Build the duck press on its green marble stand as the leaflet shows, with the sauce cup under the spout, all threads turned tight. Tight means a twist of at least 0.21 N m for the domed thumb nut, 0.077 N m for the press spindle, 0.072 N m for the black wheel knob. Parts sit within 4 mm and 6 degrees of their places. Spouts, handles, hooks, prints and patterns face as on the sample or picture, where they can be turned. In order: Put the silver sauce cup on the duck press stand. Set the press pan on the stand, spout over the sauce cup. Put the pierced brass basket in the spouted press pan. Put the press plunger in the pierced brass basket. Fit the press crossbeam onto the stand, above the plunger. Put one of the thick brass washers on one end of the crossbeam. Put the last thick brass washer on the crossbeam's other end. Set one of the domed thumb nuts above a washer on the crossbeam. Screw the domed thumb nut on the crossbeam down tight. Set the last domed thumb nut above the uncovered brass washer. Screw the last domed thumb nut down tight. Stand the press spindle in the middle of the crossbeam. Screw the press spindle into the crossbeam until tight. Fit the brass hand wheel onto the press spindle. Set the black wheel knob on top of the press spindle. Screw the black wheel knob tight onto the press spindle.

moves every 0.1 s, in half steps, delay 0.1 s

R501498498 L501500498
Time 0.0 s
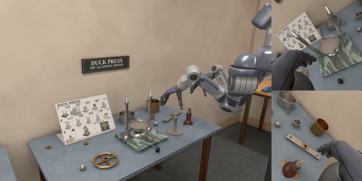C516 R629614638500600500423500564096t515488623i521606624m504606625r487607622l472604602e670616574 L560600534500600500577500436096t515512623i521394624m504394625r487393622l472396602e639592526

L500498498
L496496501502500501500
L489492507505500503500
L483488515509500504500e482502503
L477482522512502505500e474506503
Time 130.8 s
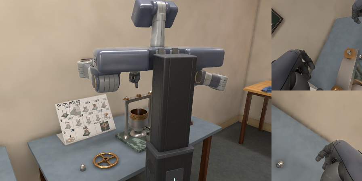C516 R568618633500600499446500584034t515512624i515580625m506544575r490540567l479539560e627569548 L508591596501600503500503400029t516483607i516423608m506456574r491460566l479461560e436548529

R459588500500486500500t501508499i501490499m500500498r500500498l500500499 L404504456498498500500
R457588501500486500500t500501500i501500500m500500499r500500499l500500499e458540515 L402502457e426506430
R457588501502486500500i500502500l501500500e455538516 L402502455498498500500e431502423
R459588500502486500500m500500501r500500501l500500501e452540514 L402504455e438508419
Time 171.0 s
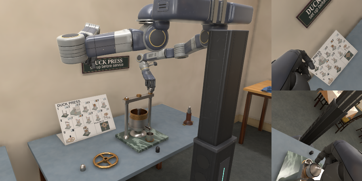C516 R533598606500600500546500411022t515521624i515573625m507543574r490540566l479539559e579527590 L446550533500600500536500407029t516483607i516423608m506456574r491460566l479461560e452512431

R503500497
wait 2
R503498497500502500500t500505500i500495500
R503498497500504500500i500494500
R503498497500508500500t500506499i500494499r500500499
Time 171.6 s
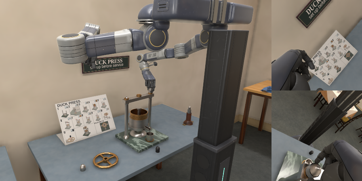C516 R533598605500600500545500411021t515522624i515572625m507543574r490540566l479539559e580527590 L446550533500600500536500407029t516483607i516423608m506456574r491460566l479461560e452512431

R503500497500518500500t500502500i500497500r501500500
R504500499500550500500t500499500i500498500e531508507
R504498499500582500500t501507499i501493499
R504498499500596502500t502515496i502485495m500500497r500500497l500500497
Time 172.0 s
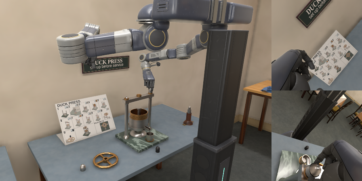C516 R533598605501600501518500402016t515525624i515568626m507543574r491540566l479539559e584529591 L446550533500600500536500407029t516483607i516423608m506456574r491460566l479461560e452512431

R504498499500600502500t502521494i503480493e600534497
R504498499498600500500m500500497l501500497
R504498499498600500500t502520494i502480494m500500497r499500497l501501498e601538476
R504498499500600500500t503520494m500500497l501501498
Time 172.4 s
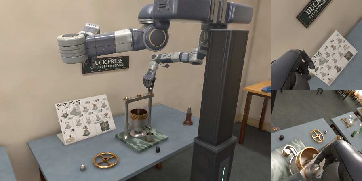C516 R533598605501600500446500416013t514527624i516566625m507543571r491540563l479539556e605536591 L446550533500600500536500407029t516483607i516423608m506456574r491460566l479461560e452512431

R503498497500600500500i503480493m500500497r500500497l500500498e589534459
R503498497500598502500m500500497r500501497l500500498
R503498497502596500500
R503498497502592500500m500500497r500501497l500501498
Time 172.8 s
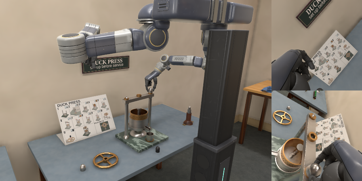C516 R533598605500600500405500468013t514527624i515566625m507544567r490540560l479540554e625544582 L446550533500600500536500407029t516483607i516423608m506456574r491460566l479461560e452512431

R503498497500588500500
R503498497500588500500
R503498497502588500500i503479493m500501498r499501499l500501499
R501498498502592500500
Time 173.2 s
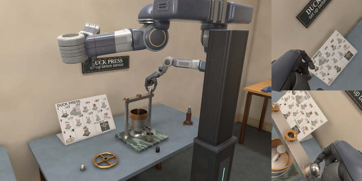C516 R533598605500600499410500543012t514527624i515567625m507544564r490541557l478541552e632551573 L446550533500600500536500407029t516483607i516423608m506456574r491460566l479461560e452512431

R501498498501596498500e444554465
R501496498501600498500
R501498498501600498500e418528494
R503498497501600498500
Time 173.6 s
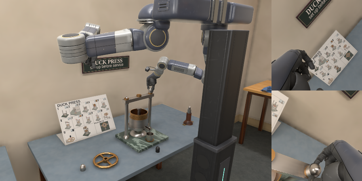C516 R533598605499600499453500588013t514527624i516566625m507545563r490542556l478542551e621563565 L446550533500600500536500407029t516483607i516423608m506456574r491460566l479461560e452512431

R503496497501600498500e404500520
R501496498501592498500
R501496498501574498500
R503496497500550500500
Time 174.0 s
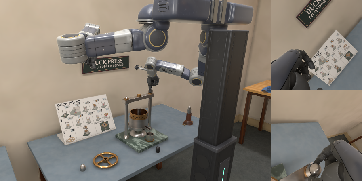C516 R533598605500600500532500595013t514527624i515566625m507545563r490542556l478542551e602564567 L446550533500600500536500407029t516483607i516423608m506456574r491460566l479461560e452512431

R503496497500522500500
hold
hold
Rt501511497i501488497
R501498498500496500500t500501500i500499500
